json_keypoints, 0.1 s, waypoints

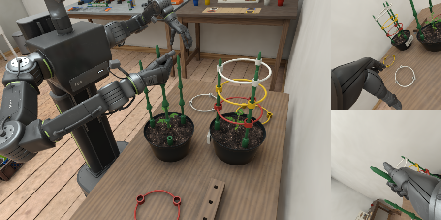R 516 58 451, -34 91 21, 93 36 -6, 0, tips 54 81 67, 18 40 61, 4 40 57, -10 38 52, -24 37 48. L 296 417 312, 0 0 -100, -100 0 0, 81, tips 13 10 103, 18 -89 104, 3 -90 105, -11 -90 102, -24 -88 86. Base. Camera 943 -407 737, -55 56 -62, 77 63 -11
{"right": {"points": [557.6, -52.2, 426.0, 507.0, 53.9, 452.1, 525.6, 61.2, 450.9], "thumb": [53.9, 80.8, 66.5], "index": [18.3, 40.0, 60.6], "middle": [4.3, 40.1, 57.0], "ring": [-9.9, 37.7, 52.3], "little": [-24.2, 37.2, 47.9]}, "left": {"points": [295.7, 417.2, 432.1, 245.3, 417.0, 312.1, 345.9, 416.9, 312.1], "thumb": [12.7, 10.4, 103.3], "index": [17.7, -89.0, 104.3], "middle": [3.4, -89.5, 105.2], "ring": [-10.5, -90.1, 102.1], "little": [-23.6, -87.9, 85.7]}, "base": [0.0, 0.0, 0.000]}

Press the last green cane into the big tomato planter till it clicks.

{"right": {"points": [554.1, -51.4, 417.0, 503.0, 54.4, 443.0, 521.6, 61.8, 441.8], "thumb": [54.4, 80.1, 67.1], "index": [18.5, 40.7, 59.2], "middle": [4.3, 40.6, 54.6], "ring": [-9.9, 38.4, 51.1], "little": [-24.3, 37.7, 47.8]}, "left": {"points": [295.8, 417.3, 431.9, 245.5, 417.2, 311.9, 346.1, 417.2, 312.0]}, "base": [0.1, 0.6, 0.000]}
